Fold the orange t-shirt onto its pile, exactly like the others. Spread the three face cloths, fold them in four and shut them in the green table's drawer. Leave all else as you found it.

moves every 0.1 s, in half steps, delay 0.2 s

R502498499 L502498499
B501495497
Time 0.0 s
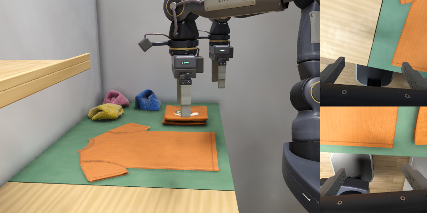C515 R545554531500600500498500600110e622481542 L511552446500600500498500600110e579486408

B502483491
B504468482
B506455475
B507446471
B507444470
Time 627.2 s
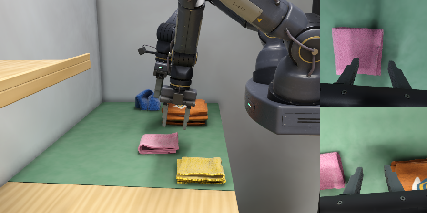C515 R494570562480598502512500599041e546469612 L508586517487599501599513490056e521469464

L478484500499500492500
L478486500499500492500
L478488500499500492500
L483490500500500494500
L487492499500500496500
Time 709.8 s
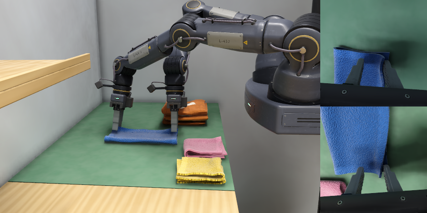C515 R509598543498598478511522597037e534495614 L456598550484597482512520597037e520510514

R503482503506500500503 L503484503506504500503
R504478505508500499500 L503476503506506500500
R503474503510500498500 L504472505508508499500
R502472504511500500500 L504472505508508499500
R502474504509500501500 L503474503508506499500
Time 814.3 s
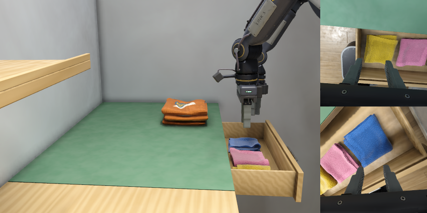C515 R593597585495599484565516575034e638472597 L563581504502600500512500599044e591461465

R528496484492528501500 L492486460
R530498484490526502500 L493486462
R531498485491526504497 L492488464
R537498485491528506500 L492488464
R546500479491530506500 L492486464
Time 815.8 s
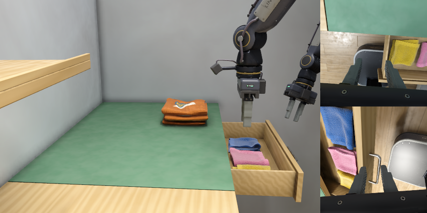C515 R626599571462590477592539500027e681476597 L556571476500600500514500599044e591450444

R512516471499508503500 L492488460500502500500
R501524470 L492486458500504500500
R483540464 L490486454500504500500
R469556456e427576555 L490486450500504500500
R468556459500500500500e426582547 L491488456500504500500
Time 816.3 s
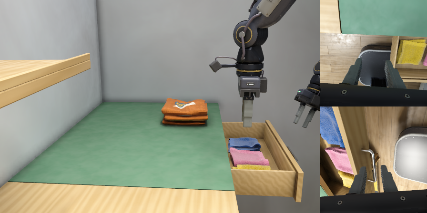C515 R631603564456588480590542489027e689484598 L554568467500600500517500599044e592448436

R474548467e436568534 L494490464
R486528482e462540518 L498494479500502500500
hold
hold
hold
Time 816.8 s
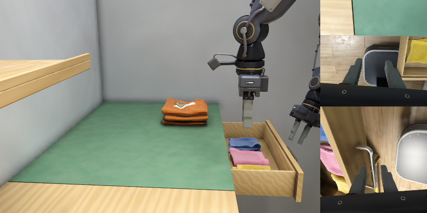C515 R624616556456587479590542489027e673502608 L552566457500600500520500598044e593447429

hold
R497502497
R495506498
R495508498
R494508496
R494508496
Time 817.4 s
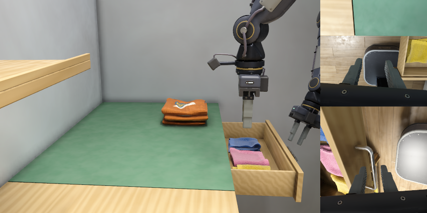C515 R623617556456588479590542489027e672503608 L552566457500600500520500598044e593447429

R496508495
R496508495
R496508495
R497508497
R497510497
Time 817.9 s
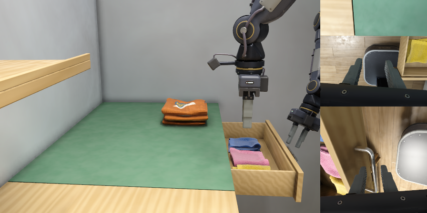C515 R621619555456587479590542489027e670506609 L552566457500600500520500598044e593447429

R497510497
R496508495
R496508495
R495508498
R495508498
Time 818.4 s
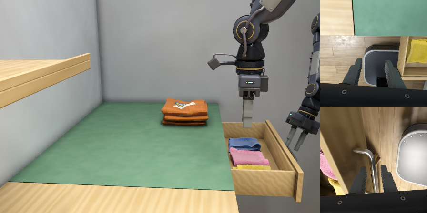C515 R620622554456587479590542489027e668509610 L552566457500600500520500598044e593447429

R496508495
R498508494
hold
hold
R502498499500500500493
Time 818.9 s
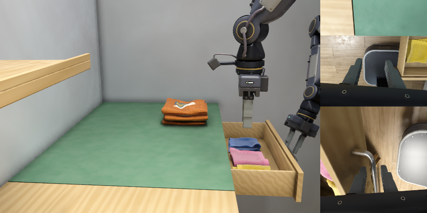C515 R619625554456587479590542489027e666513610 L552566457500600500520500598044e593447429

hold
hold
hold
R499500498500500500494
hold
R501498497
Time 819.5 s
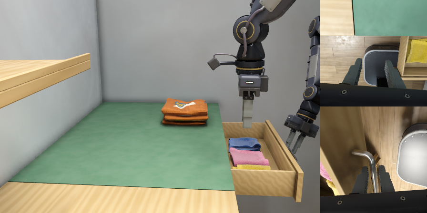C515 R619625554456588479590542489020e666513610 L552566457500600500520500598044e593447429

R502498499500498500494
R502498499
hold
R502500499500502500495
R502500499500502500495
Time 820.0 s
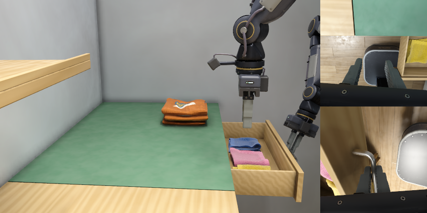C515 R618625554457588479590542490010e665512610 L552566457500600500520500598044e593447429

R502500499500502500495
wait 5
R492498501502502504500
R479498502501502508500
R465498503503502512500
R461498505503502514500
R459498506502502516500
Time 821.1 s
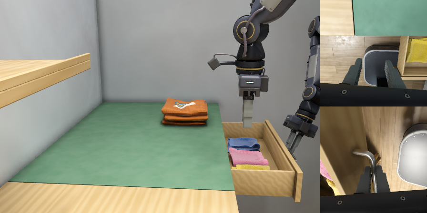C515 R617625554455587479589544490010e666513610 L552566457500600500520500598044e593447429

R459498506503502518500
R461498505502502516500
R463498504502504516500
R463498504502502516500
R463496504502502516500
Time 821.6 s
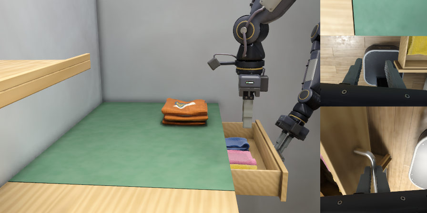C515 R606625555444581480583555491010e669519609 L552566457500600500520500598044e593447429

R465496505502502514500
R465496503502502516500
R465496505502502516500
R465496505502502514500
R465496505502504514500
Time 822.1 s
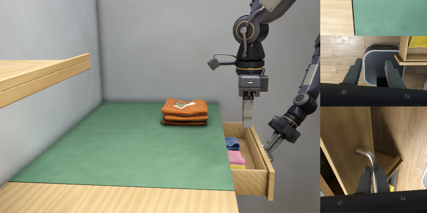C515 R597625556434573481575566492010e673527608 L552566457500600500520500598044e593447429

R464496506503504514500
R464496506503502514500
R464496506502502514500
R464496506502502514500
R465496505502502516500
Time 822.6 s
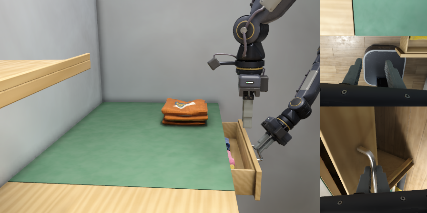C515 R587624557426565483567574493010e676535606 L552566457500600500520500598044e593447429

R465496505502502516500
R465496505502502516500
R464496506502502514500
R465496505503502512500
R461496505
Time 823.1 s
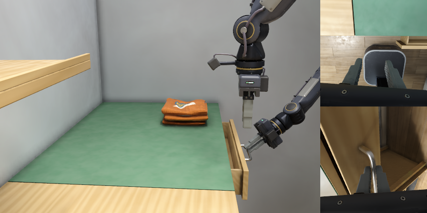C515 R578624558419555483557582494010e680546601 L552566457500600500520500598044e593447429

R459496506
R457496506
R459496506
R467496505
R474496504
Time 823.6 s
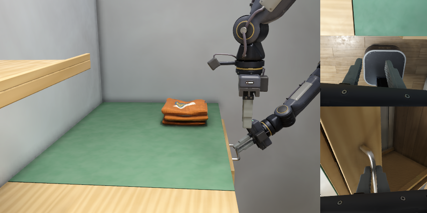C515 R567624560416552484553584494010e673550601 L552566457500600500520500598044e593447429

R486496503
R494496502
hold
hold
hold
R496496502
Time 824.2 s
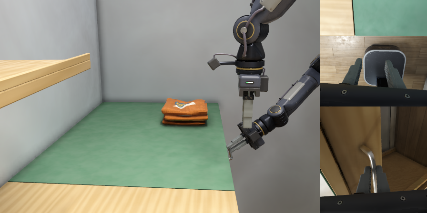C515 R562624560416552484553584494010e667550602 L552566457500600500520500598044e593447429

R494496502
R493496503
R493494503
R492494501501502502500
R490494502
R490494502
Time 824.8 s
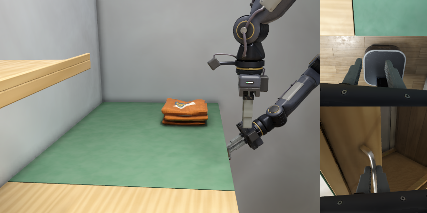C515 R560624561416552484553584494010e666550602 L552566457500600500520500598044e593447429

R490494502
R490494502
R490494502499502503500
R488494503
R488494503
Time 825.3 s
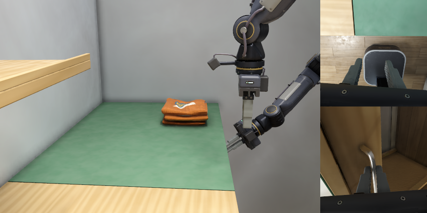C515 R558624561416552484553585494010e663550602 L552566457500600500520500598044e593447429

R490494502
R490494502
R490492502
R490492502
R492492501
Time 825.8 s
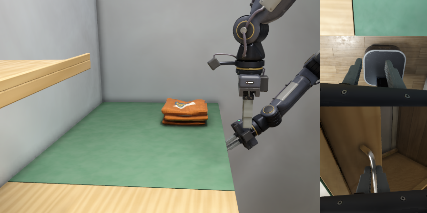C515 R555624561416551484553585494010e661550603 L552566457500600500520500598044e593447429

R492492501
R492492501
hold
R492492501
hold
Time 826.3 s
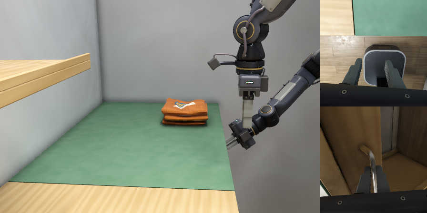C515 R553624561416552484553585494010e659550603 L552566457500600500520500598044e593447429

R502498499500500500500
R502496499
hold
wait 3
R500494500499502503510
R500494500499502503504
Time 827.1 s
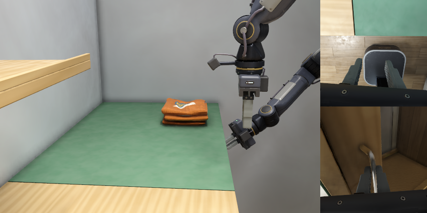C515 R553624561416552484553584494010e659550603 L552566457500600500520500598044e593447429

R500494500499502503517
hold
hold
R503496497500500500500
hold
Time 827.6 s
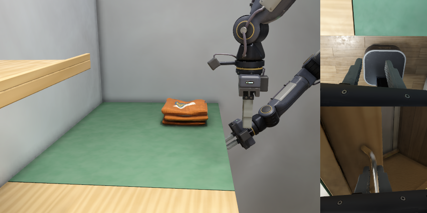C515 R553624562415551485552585493014e660551602 L552566457500600500520500598044e593447429

hold
hold
R502498499
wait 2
R518490501
R535482505
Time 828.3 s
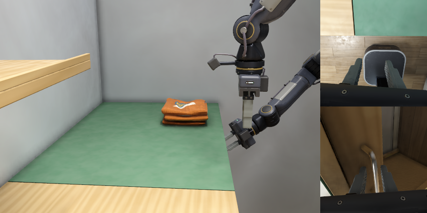C515 R553623562415551484552585493027e660550603 L552566457500600500520500598044e593447429

R543476504
R544476502500498500507
R543474500
R542474498500500500513
R542472496
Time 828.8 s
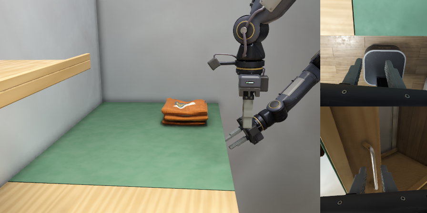C515 R562619563416551484552585494027e668546603 L552566457500600500520500598044e593447429

R541472494500500500508
R541470494501500497500
R539468495500500494505
R541462494499500487500
R543460495498500484505
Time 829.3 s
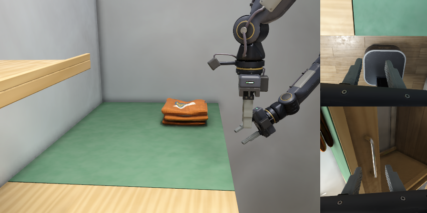C515 R573612562416552484554584494050e677538604 L552566457500600500520500598044e593447429

R543458495498500479500
R541460494497500477504
R536462494497500477500
R532466494497500477500
R526474494498498484500
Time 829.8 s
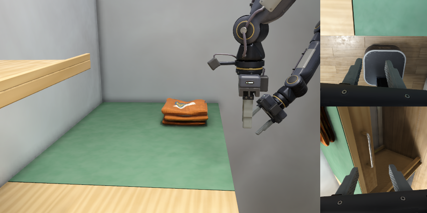C515 R584601561427566483568573492059e672513609 L552566457500600500520500598044e593447429

R520480496497500488500
R512488497500500494500
hold
hold
hold
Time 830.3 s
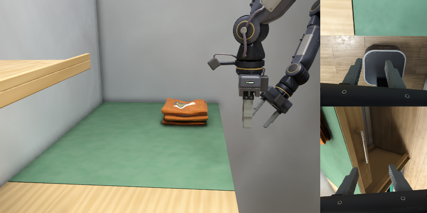C515 R589596561435574482576565491059e665495608 L552566457500600500520500598044e593447429

hold
R502498499500500500500
hold
hold
R501498497
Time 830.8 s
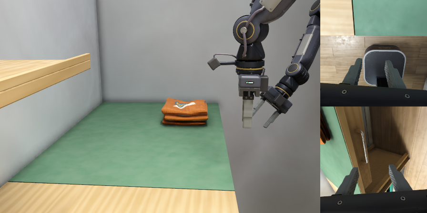C515 R589596561435574482576565491059e665495608 L552566457500600500520500598044e593447429

hold
hold
hold
hold
hold
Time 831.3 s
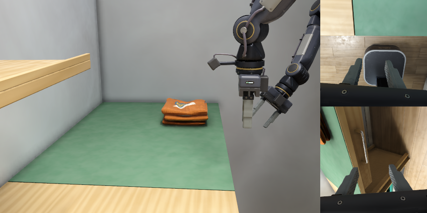C515 R589596561435574482576565491059e665495608 L552566457500600500520500598044e593447429

done
